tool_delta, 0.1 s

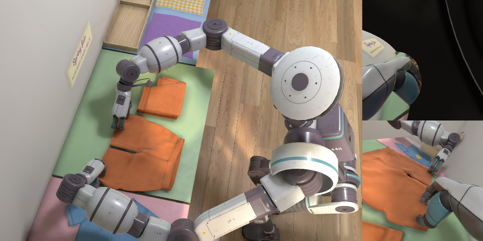R -169 1606 961, -2 100 -5, -34 -5 -94, 40, tips 21 28 154, 30 89 155, 6 88 155. L -250 1604 680, 5 99 12, -30 13 -95, 24, tips 22 -37 152, 30 -80 154, 6 -83 154. Base. Camera 2389, 5 85 52, 100 -6 0

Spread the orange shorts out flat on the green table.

R500500503499500500501t500499500i500499500m500500500 L499500501500500500497t500497500i500504500m500502500 B500500500
